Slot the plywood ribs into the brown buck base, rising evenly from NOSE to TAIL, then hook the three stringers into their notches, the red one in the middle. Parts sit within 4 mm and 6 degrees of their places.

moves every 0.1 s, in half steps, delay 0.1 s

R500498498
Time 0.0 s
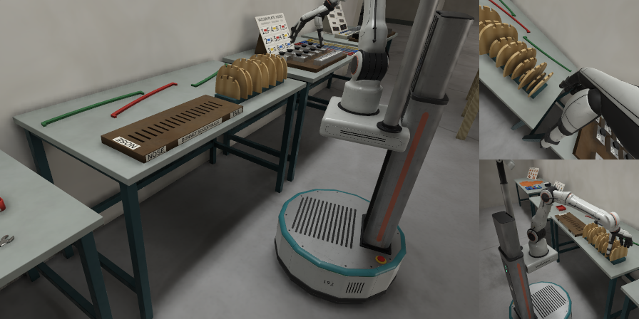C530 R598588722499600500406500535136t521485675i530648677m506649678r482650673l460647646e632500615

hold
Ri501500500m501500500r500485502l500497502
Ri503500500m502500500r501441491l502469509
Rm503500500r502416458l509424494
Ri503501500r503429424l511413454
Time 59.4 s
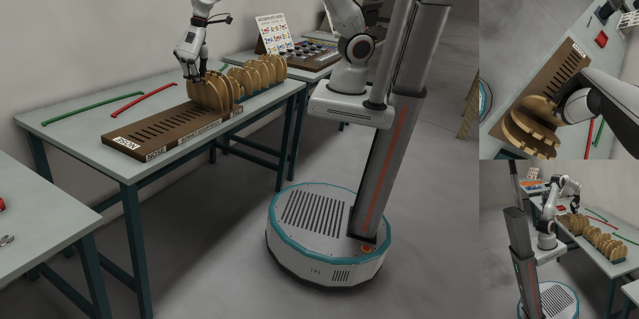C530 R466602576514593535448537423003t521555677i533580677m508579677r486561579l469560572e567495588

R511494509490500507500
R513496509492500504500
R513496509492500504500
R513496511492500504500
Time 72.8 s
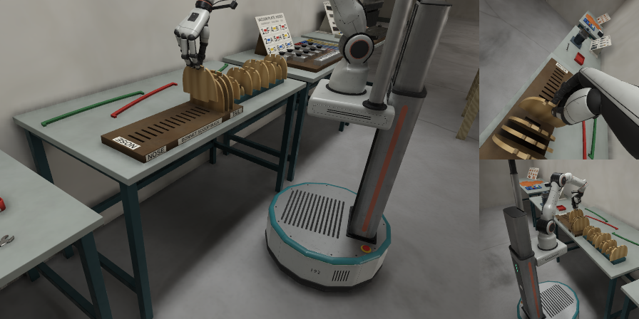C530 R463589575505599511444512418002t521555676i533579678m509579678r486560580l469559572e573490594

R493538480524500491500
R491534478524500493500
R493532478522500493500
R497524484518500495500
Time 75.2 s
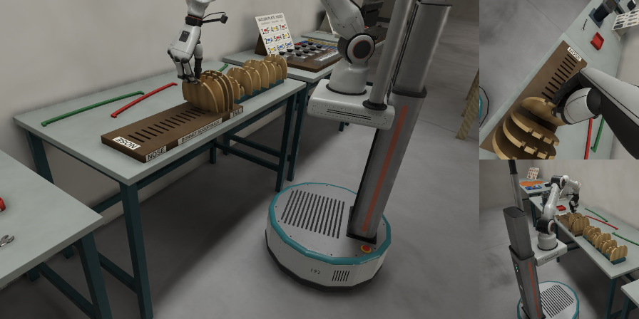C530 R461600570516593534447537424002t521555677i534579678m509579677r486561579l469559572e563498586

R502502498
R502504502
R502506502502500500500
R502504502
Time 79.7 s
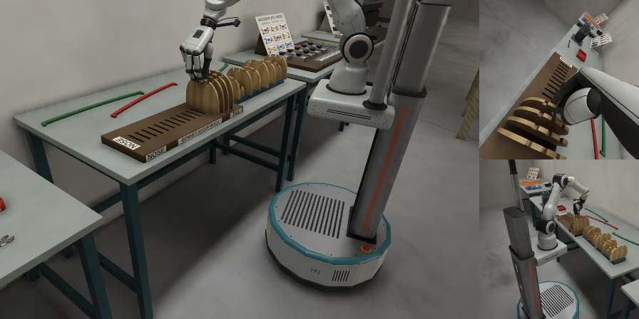C530 R467603581504600505443507418005t521553677i534579678m509580678r486561579l469559572e571492598

Rt500498500i500503500m500503500
Ri500503500
Rt501497500i500501500r500499502l500499502
Rr500495505l501496504
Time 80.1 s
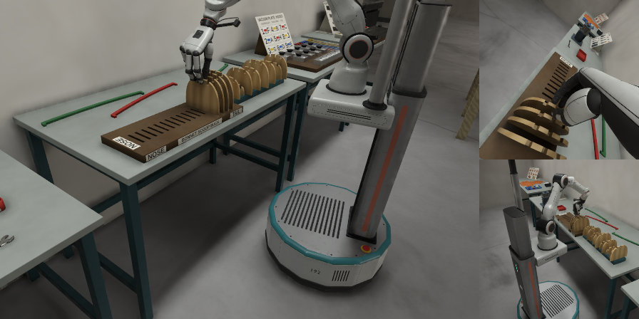C530 R467603581504600505443507418011t521550677i534583678m509583678r486561580l469559572e571492598

Rr500497509l500499506
Rr500499505l501499504
R502496500r500500504l501500503
R502492500r500500503l501500502
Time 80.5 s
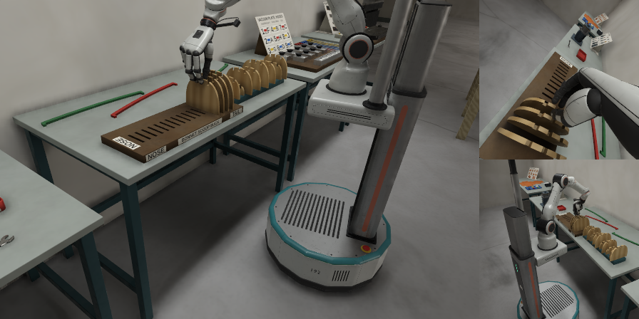C530 R467603581504600505443507418012t521549677i534583678m509583678r486558587l469557578e571492598

R502484500l500500502
R502474502t500497499i500504500m500503500r500500503l500500502
R504460506r500500503l500500502
R513456515t500498500i500503500r500500503l500500502
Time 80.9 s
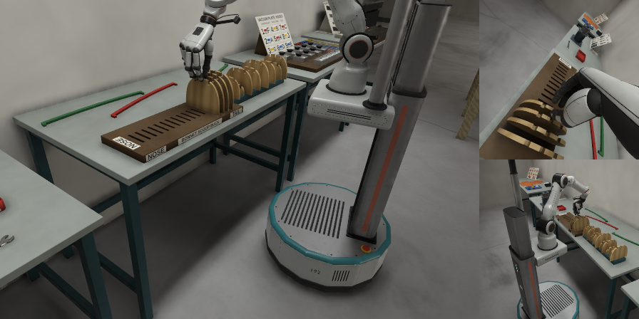C530 R467598581504600505443507418017t521547676i534586678m509585677r486557591l469557581e573490597

R524460533r500500503l500500502
R535472552498500500500m500501500l501500502
R544482570
R552492579l501499501
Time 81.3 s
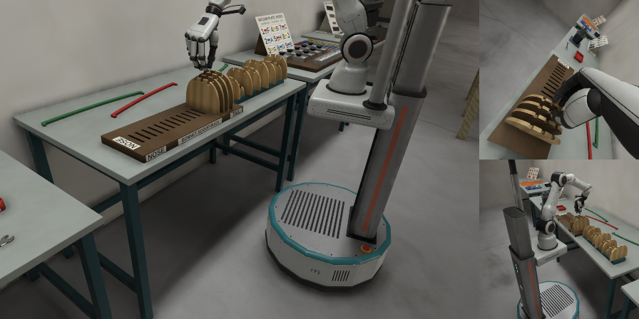C530 R472592590503600505443506418018t521547677i534586678m509586678r486557594l469557583e578488599

R557496585498498500500l500499501
R559498589l500499501
R559500587500500500500
R561502589
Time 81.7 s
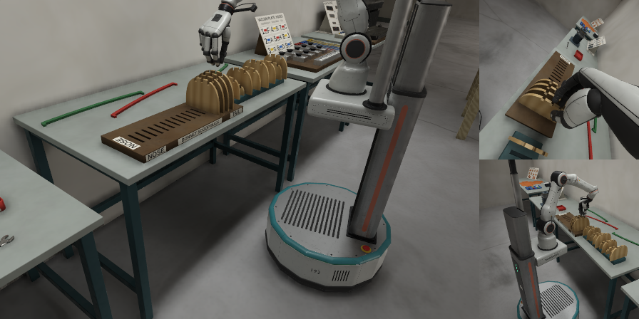C530 R485591611502600503443504418019t521547677i534586678m509587678r486557594l470556584e587484605

R559502589500500498500
R557502587
R557502587500500500500
R559502589
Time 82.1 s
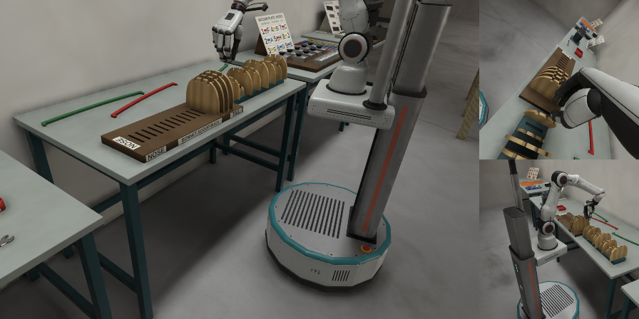C530 R496592628501600502443503418019t521547677i534586678m509587678r486557594l470556584e590483609

R559502587500498498500
R557502587500498498500
R559504589
R559504589500500498500
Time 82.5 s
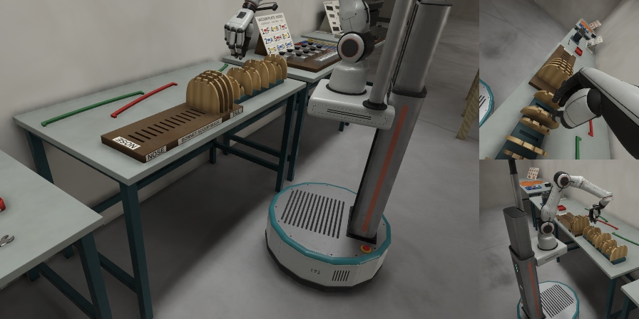C530 R508592648500600501444501417019t521547677i534586678m509587678r486557594l470556584e593484615

R557502587
R555504583500500500500
R553506581
R548512571
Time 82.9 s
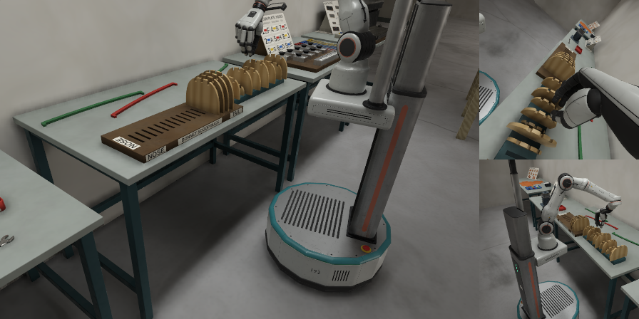C530 R520593666499600500444499417019t521547677i534586678m509587678r486557594l470556584e595486623

R537518556
R526522541
R515524521
R506520506
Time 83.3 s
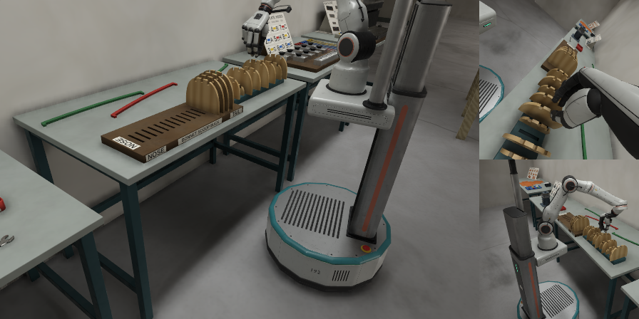C530 R527597678499600500444499417019t521547677i534586678m509587678r486557594l470556584e595489630

R502510500
hold
hold
hold
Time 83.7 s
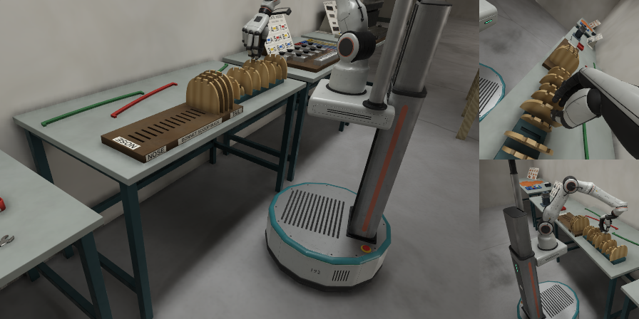C530 R527600678500600501444500417019t521547677i534586678m509587678r486557594l470556584e594490631

hold
hold
hold
R500500496
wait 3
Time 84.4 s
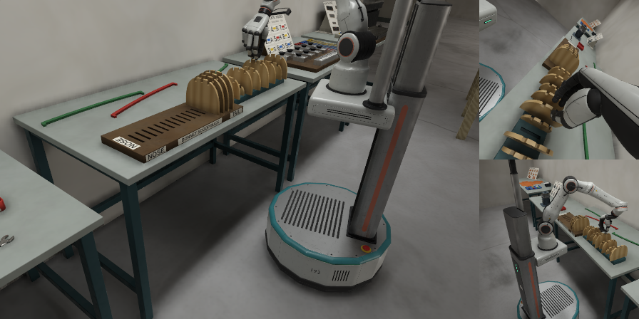C530 R527600678500600501444501417019t521547677i534586678m509587678r486557594l470556584e594490631

R500512498498500502500
R500526496t500503500i500498500m500498500
R500530496t500506500i500495500m500496500
R500522498m500496500
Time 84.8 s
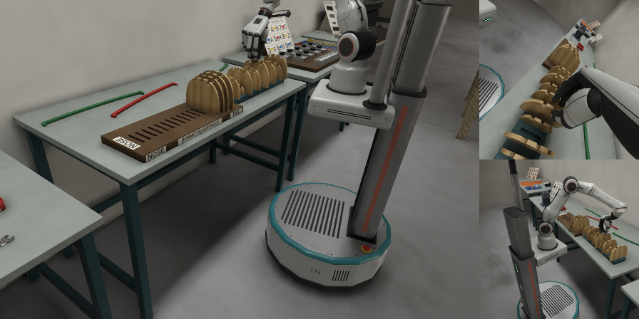C530 R527603678499600500444499417018t521547677i534586678m509586678r486557594l470556584e593491632

R502512498t500505500i500495500m500496500
Rt500505500i500495500m500496500
Rt500505500i500495500m500496500
Rt500500499i500500499m500495500
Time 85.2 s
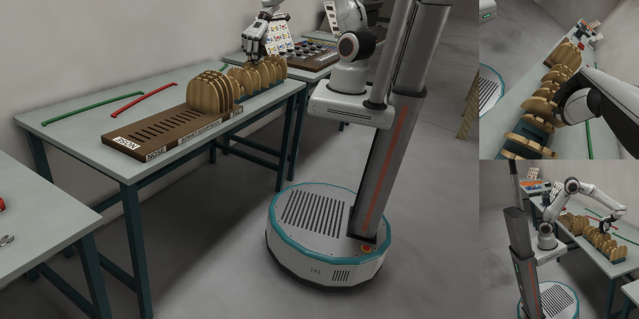C530 R527606678499600500444499417006t521553677i534580679m509581678r486557594l470556584e593492633

Rt500504498i499497499m500499499
Rt501511496i499495498m500498498r500500497l501500498
R502496500t502517495i498493498m500496497r500500496l501501496
R502482500t502517495i498492497m500494497r500500496
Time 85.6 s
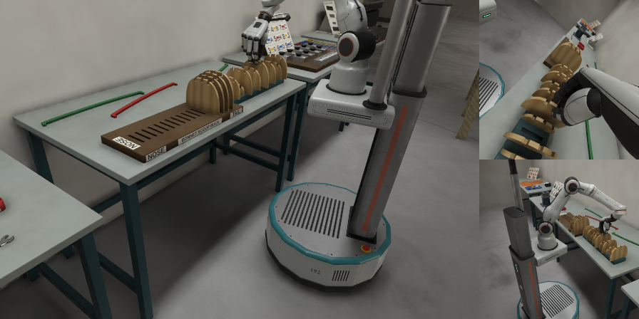C530 R527606678499600500444499417005t521554677i534579678m509580677r486557594l470556584e593492633

R500466500r500500496l501501496
R500452498r500500496l501501497
R502440498r500500496l501501497
R502422498r500501496l500501497
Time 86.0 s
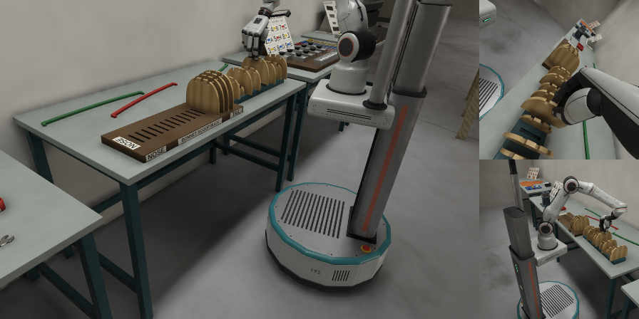C530 R526598678499600500444499417003t521556676i534580678m509580677r486557587l470557578e595489630

R502410498
R497406490r499501496l500501497
R489410479
R478428461r499501497l500501497
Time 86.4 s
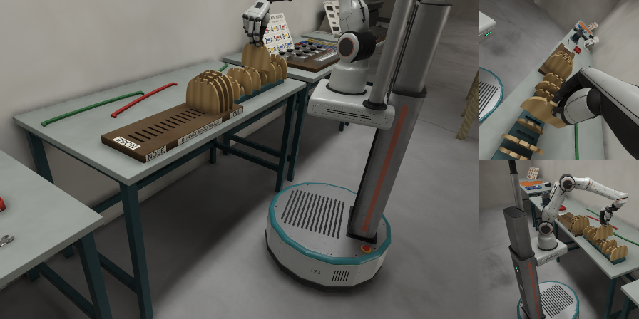C530 R526581677498600501444499417003t521556676i534580678m509580677r486558584l470558575e598486626

R467444446500500498500
R456460428t503514495r500502498l500501498
R447474417
R445480411502500500500
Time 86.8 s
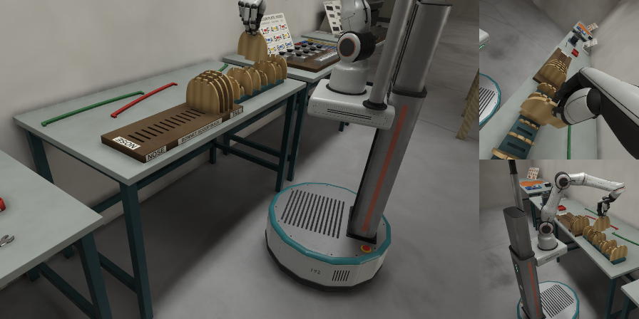C530 R518568663500600501444501417003t521556676i534580678m509580677r486559580l469560572e599483616

R445480409r499502499
R443480407
R443480411500500502500
R443480409
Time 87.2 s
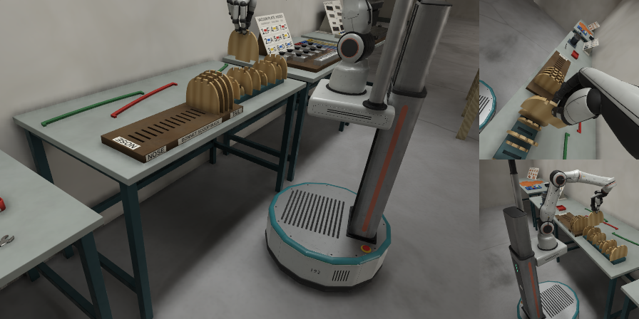C530 R506565646501600503444502417003t521555676i534579678m509580677r485561580l469560572e599481610

R445480409500500500500
R443480409
R443480409500500502500
R445482411
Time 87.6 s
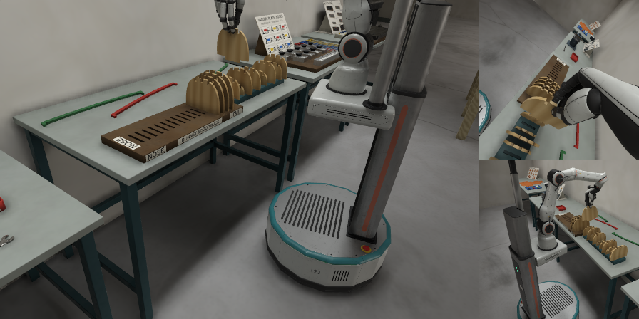C530 R494561625502600504444504417003t521555676i534579678m509579677r485561580l469560572e597481605

R445482411500500502500
R443486409
R441488409500500502500
R443494409
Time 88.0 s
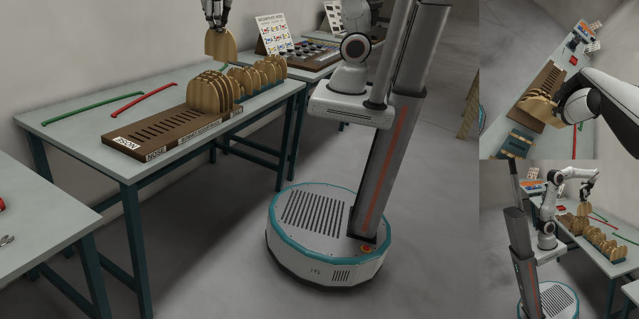C530 R481557605502600505444505417003t521555676i534580678m509579677r485561580l469560572e592482601

R443500411500500504500
R447512417
R452524421500500502500
R460544436
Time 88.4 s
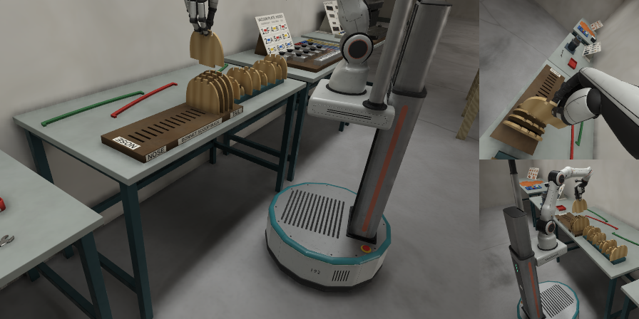C530 R468558585502600506444506417003t521555676i534579678m509579677r485561580l469560572e583485597

R469564452
R478584467
R487592477500500502500
R491590484502500502500
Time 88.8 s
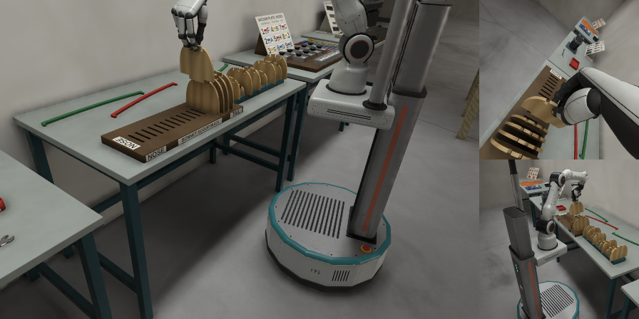C530 R461572573503600506444507417003t521555676i534580678m509579677r485561580l469560572e575489594

R493574488504500502500
R496554492506500500500
R498540494512500495500
R495536488518500493500
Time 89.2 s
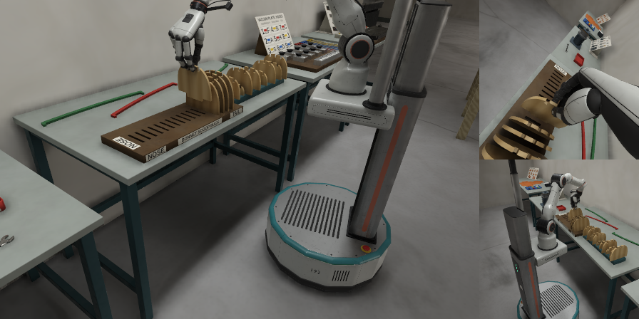C530 R459589570505599510444511418003t521555676i534580678m509579677r485561580l469560572e570492593

R493536480524500491500
R493536478524500491500
R495534480522500493500
R497524486518500495500
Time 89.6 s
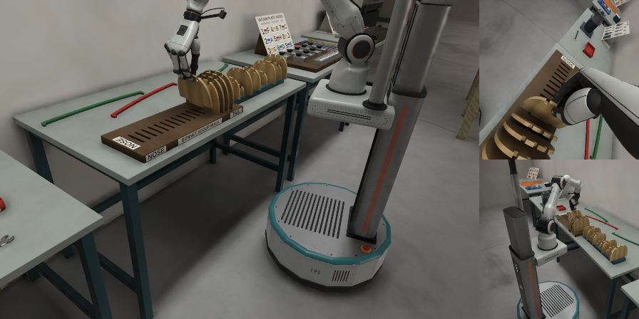C530 R458597566512596525446527421003t521555676i534580678m509579677r485561580l469560572e563498588

R497514490512500497500
R500506494506500500500
hold
hold
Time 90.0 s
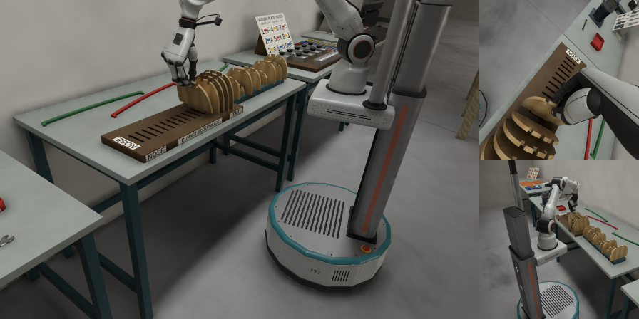C530 R457602564515593534447537424002t522556676i533579678m509580677r485561580l469560572e559501584

hold
hold
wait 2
R504496502
R504496504
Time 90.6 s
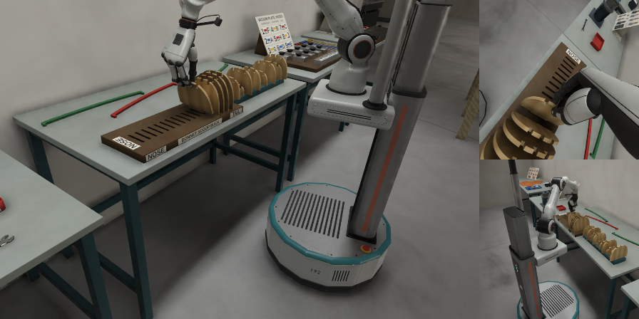C530 R457602564515593534446536424002t522556676i533579678m509580677r485561580l469560572e560501584

hold
hold
hold
R504498502504500498500t501513496m499493497
R504500500510500497500
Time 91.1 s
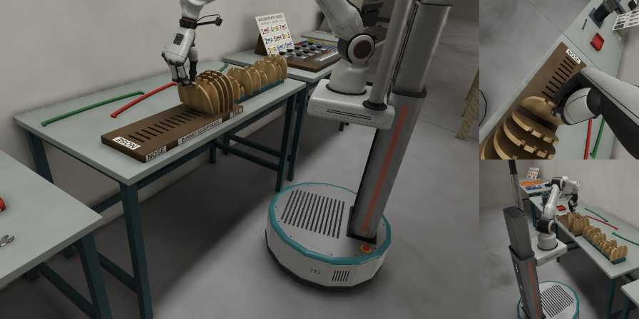C530 R457602565515593534446537424002t522556676i533579678m509580677r485561580l469560572e559501584

R504502498510500499500
R502502498506500502500
R502504502
R502504502
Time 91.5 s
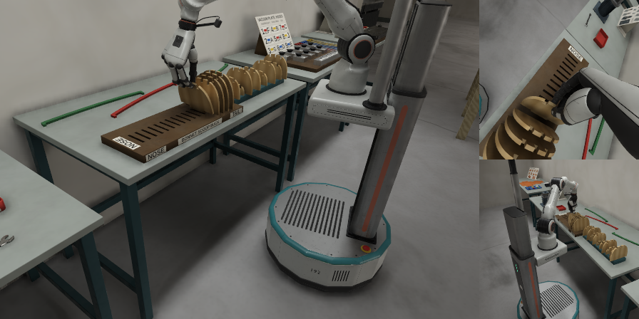C530 R457603565516591539447541426003t522555676i533579678m509579677r485561580l469560572e559502582

R502504502
R504504502
R504496502
hold
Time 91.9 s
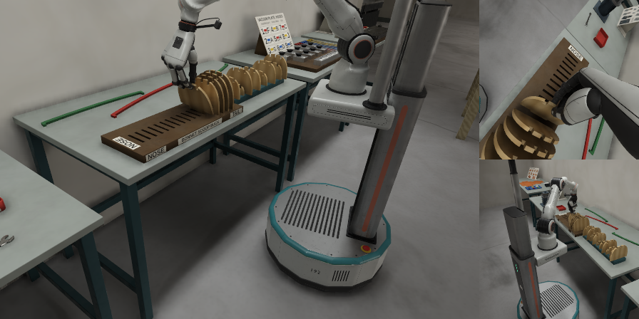C530 R457604564515591539446541426002t522555676i533579678m509579677r485561580l469560572e559502582

hold
hold
Rt500514496i499493498
hold
hold
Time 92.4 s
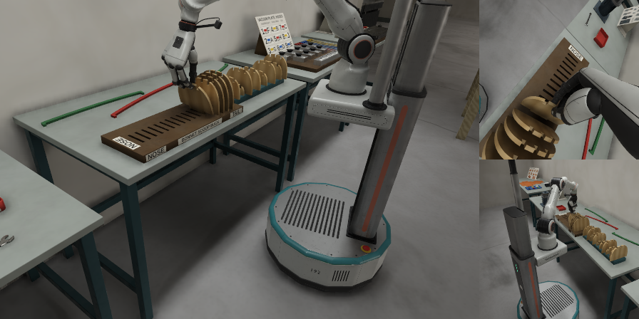C530 R457603565516591539447541426003t522555677i534579678m509579677r485561580l469560572e559502582

R502496502498500502500
R502494502494500504500
R506494506490500507500
R510494507486500509500
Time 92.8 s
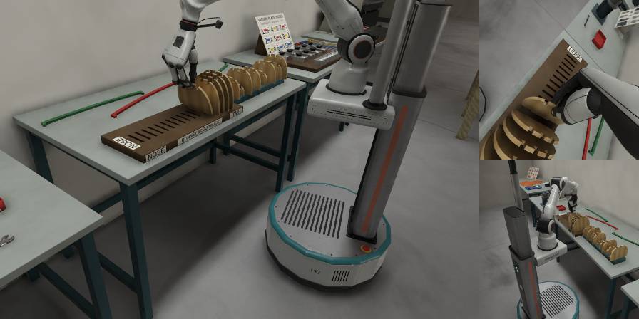C530 R457603565514592537446538425003t522555677i534579678m509579677r485561580l469560572e560501583

R510496507486500509500
R511496509490500507500
R513496509492500504500
R513496509492500504500
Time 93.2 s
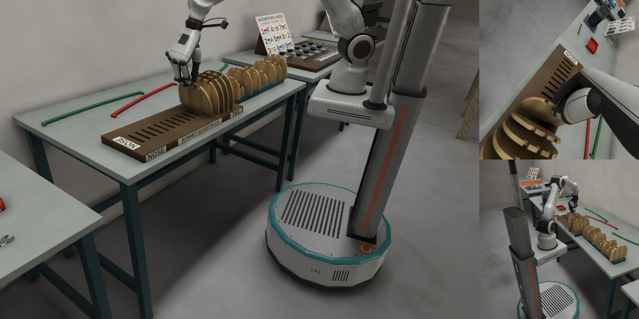C530 R459603566508596528444528422002t522555677i534579678m509580677r485561580l469560572e565496587

R513496511492500504500
R511496511492502504500
R511498511490502505500
R511498511490500503500
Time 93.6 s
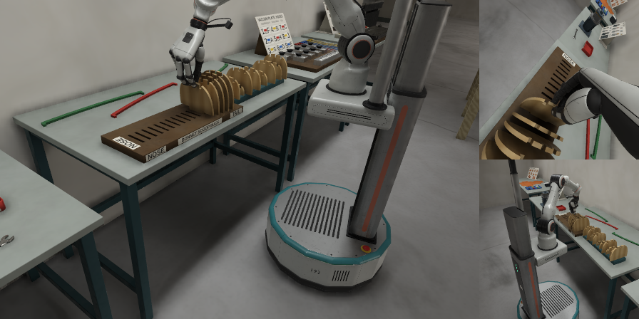C530 R461603568504597522443521421002t521556677i534579678m509580677r485561580l469560572e568493589

R511498511492500502500
R509500512492500502500
R507500514492500500500
R505502516492500498500
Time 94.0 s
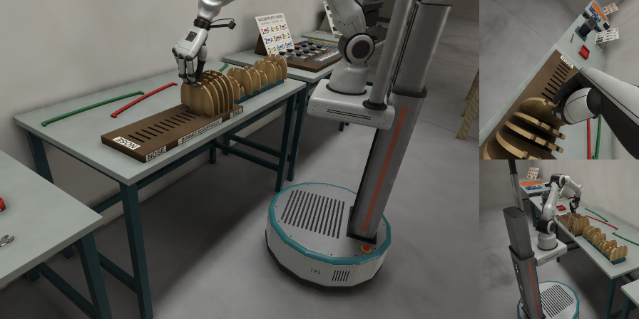C530 R462603570503599517442515420002t521555677i534579678m509579677r485561580l469560572e570492591

R505502514492500498500
R505502512492498498500
R505502514492498500500
R503502512494500500500
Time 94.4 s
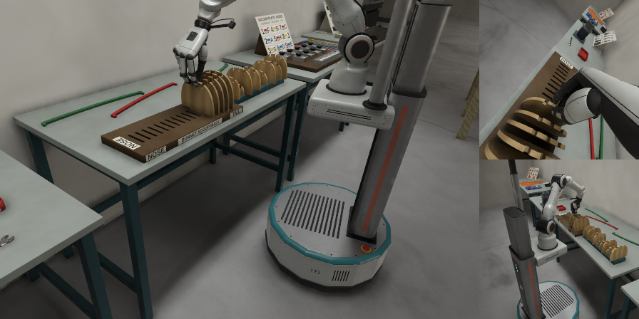C530 R462604573503599511443511418002t522555677i534579678m509579677r485561580l469560572e569493594

R503502512494500500500
R503502512494500500500
R505504512
R504504508498500502500
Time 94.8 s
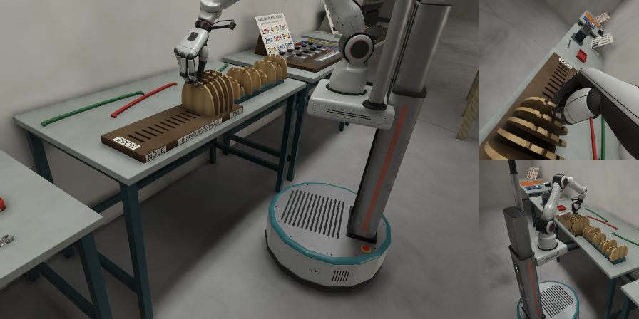C530 R462605575503600507443507418002t521555677i534579678m509579677r485561580l469560572e568494595

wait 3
Rt500507498i499496499m499496499
Rt500501500i500499500m500499500
Rt500499500i500501500m500501500
Rt500499500i500502500m500502500
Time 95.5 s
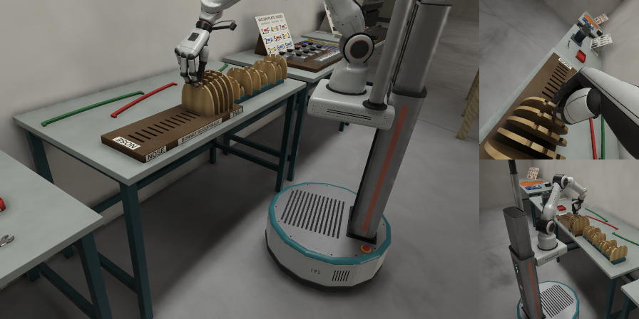C530 R462605575502600506443507418005t521554677i534580679m509580678r485561580l469560572e568493595

Rt500499500i500503500m500503500
Rt500498500i500503500m500503500
Rt500497500
Rr500498503l501498503
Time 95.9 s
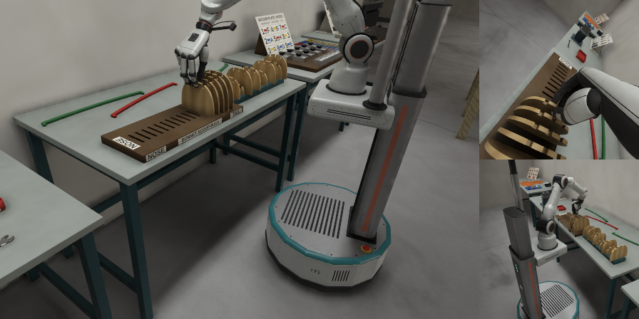C530 R462605575502600507443507418009t521552677i534583678m509583678r485561580l469560572e568494595

Rm500499500r501496505l500498505
Rm500499500r501497509l500497508
Rr501499505l500498507
R502496500r500500504l500500504
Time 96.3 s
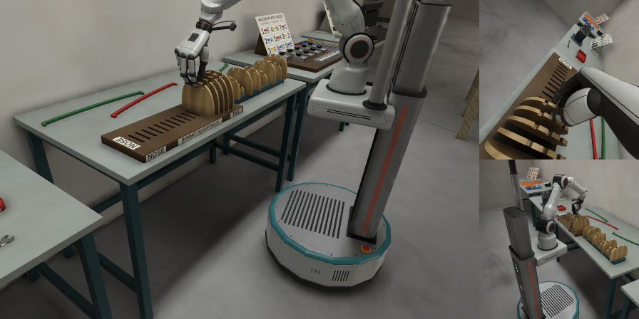C530 R462605575502600507443507418011t521550677i534583679m509583678r486557587l469557579e568493595

R502492500r499500503l501500502
R502484500l501500502
R504474502t500496499i500503499m500504500r500500503
R506460508r500500503l501500502
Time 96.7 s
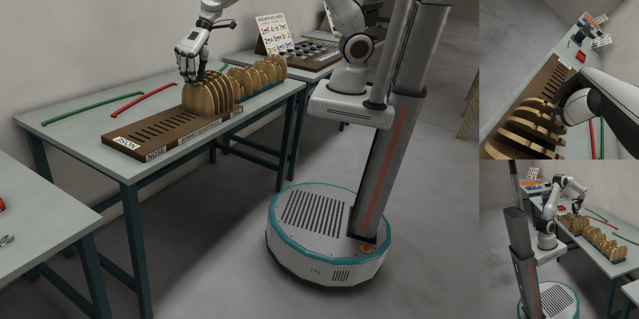C530 R462603575502600507443507418011t521550677i534583678m509583678r486557590l469556582e569493595

R515454523i500503500r500500503l501499502
R528458542t500499500
R543468562
R554474579498500500500
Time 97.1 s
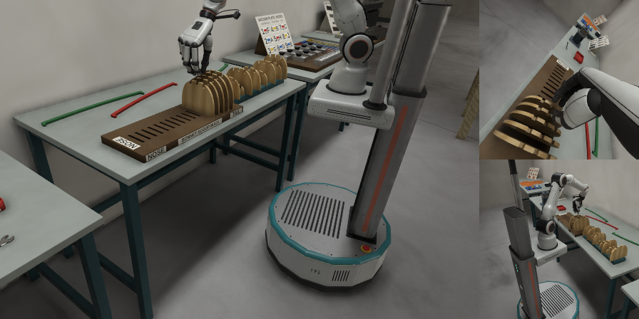C530 R466594582502600507443506418019t521547676i534587678m509587678r486557594l470555585e574490597

R561482587
R561490591
R561496591
R565498595500500498500
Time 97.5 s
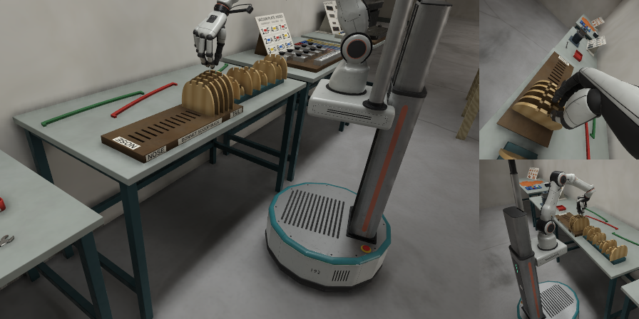C530 R479591601500600505443505418019t521547676i534587678m509587678r486557594l470555585e584485601

R563500591498500498500
R563502591
R563504595
R561502591
